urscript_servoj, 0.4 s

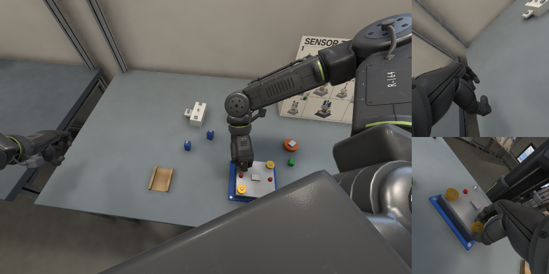R joints 101 55 -134 120 116 -70 -118, 292 -231 60, 0 -1 -100, -97 23 0, 20, tips 13 23 104, 20 54 105, 6 55 105, -9 34 53, -18 33 47. L joints 105 70 -123 118 63 -39 38, 491 257 131, 0 0 -100, -92 40 0, 20, tips 14 -17 90, 14 -62 92, 5 -36 62, -9 -34 55, -18 -32 50. Torso joints 745. Base. Head -23 57. Camera 118 -27 581, 50 -21 -84, -39 -92 0
servoj([1.7646, 0.9552, -2.3385, 2.0935, 2.0225, -1.2163, -2.0634]) # right
rq_move(193) # right
set_thumb([0.013, 0.023, 0.104]) # right
set_index([0.020, 0.054, 0.105]) # right
set_middle([0.006, 0.055, 0.105]) # right
set_ring([-0.009, 0.034, 0.053]) # right
set_little([-0.018, 0.033, 0.047]) # right
servoj([1.8361, 1.2244, -2.1392, 2.0664, 1.0980, -0.6816, 0.6547]) # left
rq_move(193) # left
set_thumb([0.014, -0.017, 0.090]) # left
set_index([0.014, -0.062, 0.092]) # left
set_middle([0.005, -0.036, 0.062]) # left
set_ring([-0.009, -0.034, 0.055]) # left
set_little([-0.018, -0.032, 0.050]) # left
set_torso([0.745])
set_base([0.000, 0.000, 0.0000])
set_head([-0.3986, 0.9984])

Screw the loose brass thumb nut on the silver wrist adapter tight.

servoj([1.5809, 1.3840, -2.1422, 2.2123, 1.9200, -0.8663, -1.3671]) # right
rq_move(241) # right
set_thumb([0.015, 0.042, 0.098]) # right
set_index([0.018, 0.044, 0.102]) # right
set_middle([0.005, 0.046, 0.102]) # right
set_ring([-0.008, 0.033, 0.049]) # right
set_little([-0.017, 0.034, 0.044]) # right
servoj([1.8577, 1.2154, -2.1702, 2.0628, 1.0948, -0.6693, 0.6649]) # left
rq_move(191) # left
set_thumb([0.014, -0.016, 0.091]) # left
set_index([0.015, -0.062, 0.091]) # left
set_little([-0.017, -0.032, 0.049]) # left
set_torso([0.746])
